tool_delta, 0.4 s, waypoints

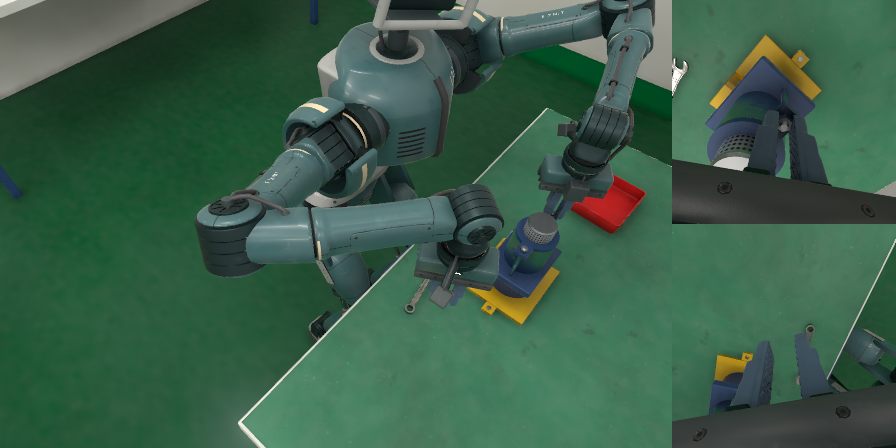R 175 681 378, 1 100 0, -97 0 23, 21. L 424 721 585, -1 100 -1, 98 0 -20, 12. Base. Camera 912, 0 79 61, 100 0 0

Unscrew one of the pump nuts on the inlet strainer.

R500500500 L501499501500501389488 B500500500
